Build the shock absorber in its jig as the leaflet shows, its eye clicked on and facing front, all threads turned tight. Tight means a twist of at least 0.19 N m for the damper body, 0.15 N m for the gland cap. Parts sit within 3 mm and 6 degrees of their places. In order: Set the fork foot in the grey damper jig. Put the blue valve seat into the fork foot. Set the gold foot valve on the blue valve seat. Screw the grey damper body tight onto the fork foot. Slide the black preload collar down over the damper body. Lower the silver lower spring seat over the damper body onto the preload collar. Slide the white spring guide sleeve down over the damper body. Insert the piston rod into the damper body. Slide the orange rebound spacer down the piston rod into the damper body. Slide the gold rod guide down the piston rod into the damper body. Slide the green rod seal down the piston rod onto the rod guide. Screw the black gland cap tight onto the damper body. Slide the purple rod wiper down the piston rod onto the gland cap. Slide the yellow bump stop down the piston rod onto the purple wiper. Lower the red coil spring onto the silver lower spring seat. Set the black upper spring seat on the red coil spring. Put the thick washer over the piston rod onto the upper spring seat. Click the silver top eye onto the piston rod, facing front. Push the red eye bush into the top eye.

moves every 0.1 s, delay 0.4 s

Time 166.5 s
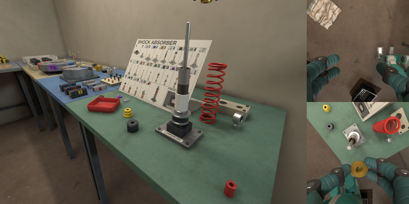C524 R525479334500600500595500530020t500481645i512518646m488520646e595440320 L381492180500600501570500571060t500539645i512462646m488462646e421437116 E454525

B493493511
B493494510
B493494509
B494495508
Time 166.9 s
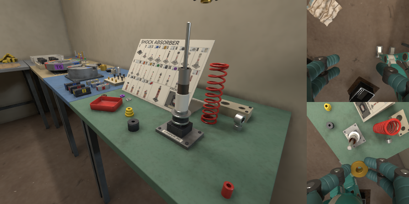C524 R525479334500600500595500530020t500481645i512518646m488520646e595440320 L381492180500600501570500571060t500539645i512462646m488462646e420437117 E454525

B495495508
B496496507
B496496506
B496497505
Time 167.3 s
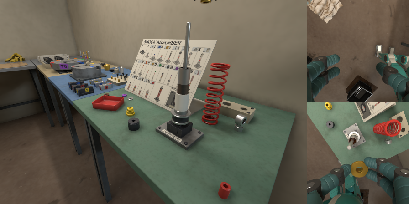C524 R525479334500600500595500530020t500481645i512518646m488520646e595440320 L381492180500600501570500571060t500539645i512462646m488462646e421437117 E454525

B497497505
B498498504
hold
hold
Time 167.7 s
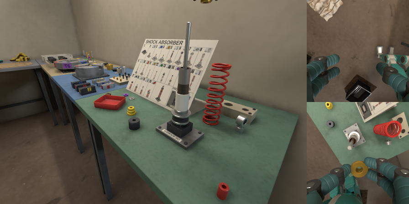C524 R525479334500600500595500530020t500481645i512518646m488520646e595440320 L381492180500600501570500571060t500539645i512462646m488462646e421437117 E454525

hold
hold
hold
hold
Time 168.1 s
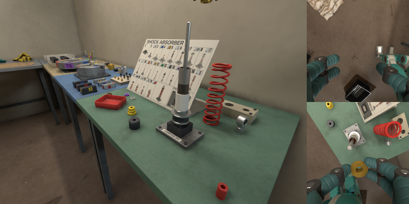C524 R525479334500600500595500530020t500481645i512518646m488520646e595440320 L381492180500600501570500571060t500539645i512462646m488462646e421437116 E454525

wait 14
R500493500
R498490500
R491501501
R485515503
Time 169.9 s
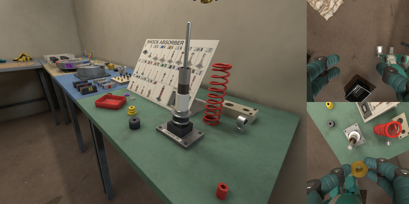C524 R525479334500600500595500530020t500481645i512518646m488520646e595440320 L381492180500600501570500571060t500539645i512462646m488462646e421437116 E454525

R488519503
R494515501
R498508500
hold
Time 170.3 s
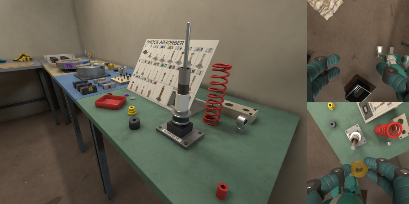C524 R523479335500600500595500530020t500481645i512518646m488520646e594440321 L381492180500600501570500571060t500539645i512462646m488462646e421437116 E454525

hold
hold
R500502504
R499503507
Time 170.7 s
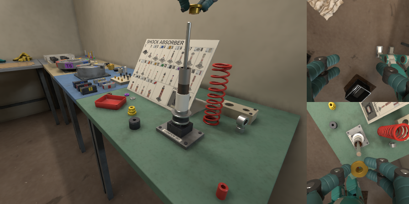C524 R520484335500600500595500530020t500481645i512518646m488520646e592441323 L381492180500600501570500571060t500539645i512462646m488462646e421437116 E454525

R498504509499500500500
R497505509
R498506506499500499500
R500507502
R500506501
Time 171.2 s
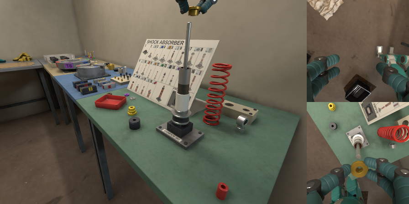C524 R520485337500600500596500530020t500481645i512518646m488520646e591441323 L381492180500600501570500571060t500539645i512462646m488462646e421437116 E454525

R500505500
R500503500
hold
hold
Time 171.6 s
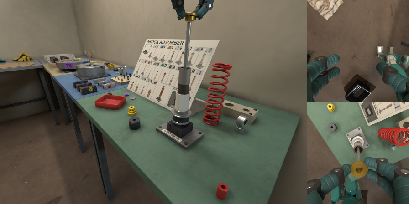C524 R519487339501600498595500530020t500481645i512518646m488520646e590441324 L381492180500600501570500571060t500539645i512462646m488462646e421437116 E454525

R500504500
R500509500
R501517499
R501523499
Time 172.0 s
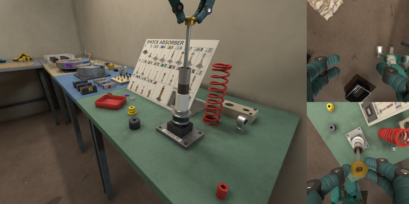C524 R519489340501600498595500530020t500481645i512518646m488520646e590442324 L381492180500600501570500571060t500539645i512462646m488462646e421437116 E454525

R500526500
R500528500
R500528500500499501500
R501526500
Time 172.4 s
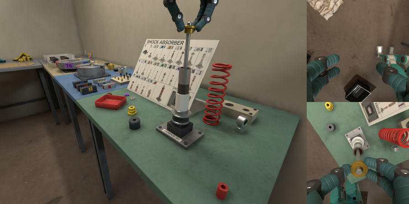C524 R519494339501600498595500530020t500481645i512518646m488520646e591442324 L381492180500600501570500571060t500539645i512462646m488462646e421437116 E454525

R501521500
R500516500
R500511500
R500507500
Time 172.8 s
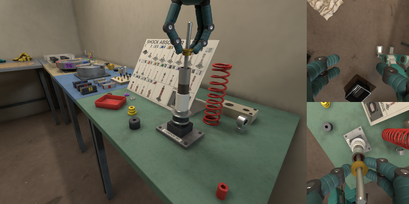C524 R519505339500600498595500530020t500481645i512518646m488520646e591445324 L381492180500600501570500571060t500539645i512462646m488462646e421437116 E454525

R500504500
hold
hold
hold
